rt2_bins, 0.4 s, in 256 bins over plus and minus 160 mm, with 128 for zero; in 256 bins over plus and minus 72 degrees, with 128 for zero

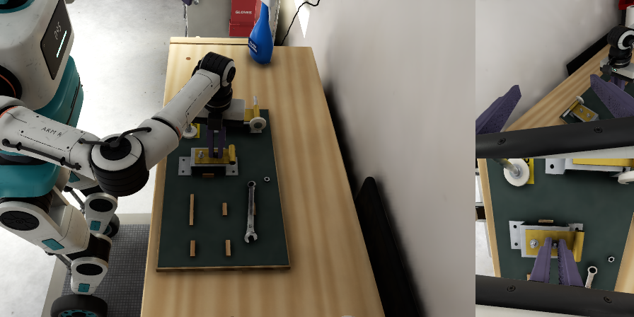R 498 -130 957, 0 0 -100, 99 -13 0, 12. L 476 154 1256, 76 -55 -34, -62 -77 -15, 128. Base. Camera 466 -831 1747, 8 65 -76, 100 -6 5

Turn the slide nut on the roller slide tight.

0 128 129 127 128 128 47 241 128 128 128 128 128 128 0 128 128 128
